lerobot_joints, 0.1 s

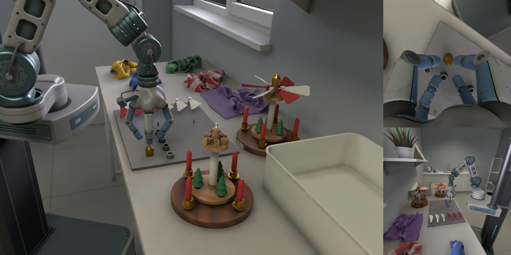R joints 73 -101 20 121 0 39 -78, 400 -3 85, 0 0 -100, -27 96 0, 41, tips 0 -30 157, 30 0 157, 0 30 157, -30 0 158. Torso joints 581. Base. Camera 683 -854 563, -16 88 -45, 98 19 3
{"j1.pos": 72.9, "j2.pos": -101.1, "j3.pos": 19.8, "j4.pos": 121.4, "j5.pos": 0.1, "j6.pos": 38.8, "j7.pos": -77.5, "grip.pos": 26, "thumb_x.pos": 0.0, "thumb_y.pos": -30.3, "thumb_z.pos": 157.3, "index_x.pos": 30.0, "index_y.pos": 0.0, "index_z.pos": 157.4, "middle_x.pos": 0.0, "middle_y.pos": 29.6, "middle_z.pos": 157.4, "ring_x.pos": -29.9, "ring_y.pos": 0.0, "ring_z.pos": 157.5, "t1.pos": 580.9, "forward.pos": 0.0, "left.pos": 0.0, "turn_left.pos": 0.0}

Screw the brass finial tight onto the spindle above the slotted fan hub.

{"j1.pos": 72.7, "j2.pos": -101.2, "j3.pos": 20.4, "j4.pos": 121.9, "j5.pos": 0.0, "j6.pos": 37.8, "j7.pos": -79.1, "grip.pos": 26, "thumb_x.pos": 0.0, "thumb_y.pos": -30.4, "thumb_z.pos": 157.2, "index_x.pos": 30.2, "index_y.pos": 0.0, "index_z.pos": 157.4, "middle_x.pos": 0.0, "middle_y.pos": 29.7, "middle_z.pos": 157.4, "ring_x.pos": -30.0, "ring_y.pos": 0.0, "ring_z.pos": 157.5, "t1.pos": 581.0, "forward.pos": 0.0, "left.pos": 0.0, "turn_left.pos": 0.0}
